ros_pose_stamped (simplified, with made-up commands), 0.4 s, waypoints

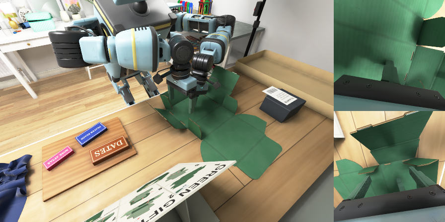R 567 -116 108, 7 1 -100, -100 3 -7, 105. L 553 -31 16, 17 -38 -91, -2 -92 38, 0. Base. Camera 888 -439 503, -57 44 -69, 63 77 -2
right_pose: {position: {x: 0.5675, y: -0.1165, z: 0.1083}, orientation: {x: -0.697, y: 0.716, z: -0.022, w: 0.028}}
right_gripper: {position: 0.1052}
left_pose: {position: {x: 0.5526, y: -0.0306, z: 0.0162}, orientation: {x: 0.977, y: 0.005, z: 0.087, w: 0.196}}
left_gripper: {position: 0.0000}
base: {forward: 0.0000, left: 0.0000, turn_left: 0.000}

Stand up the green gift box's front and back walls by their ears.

right_pose: {position: {x: 0.6315, y: -0.1172, z: 0.1216}, orientation: {x: -0.697, y: 0.717, z: 0.009, w: -0.002}}
right_gripper: {position: 0.1057}
left_pose: {position: {x: 0.5527, y: -0.0308, z: 0.0047}, orientation: {x: 0.978, y: 0.006, z: 0.082, w: 0.190}}
base: {forward: 0.0004, left: 0.0000, turn_left: 0.000}
